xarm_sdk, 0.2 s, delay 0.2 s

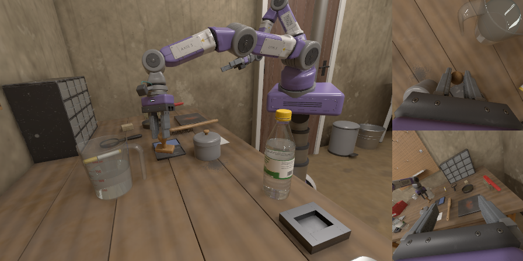R 411 -10 290, 59 77 -24, 72 -64 -28, 94. L 398 690 117, -14 24 -96, 99 7 -13, 30. Camera 30 1117 327, 45 -82 -35, -88 -46 -7
right.set_servo_cartesian([410.6, -10.3, 290.4, -131.3, -68.4, 1.9])
right.set_gripper_position(850)
left.set_servo_cartesian([397.7, 689.8, 117.5, -172.4, -14.3, 92.4])
left.set_gripper_position(270)

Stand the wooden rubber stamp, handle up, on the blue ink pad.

left.set_servo_cartesian([454.7, 625.1, 111.9, -166.8, -23.7, 98.6])
left.set_gripper_position(255)
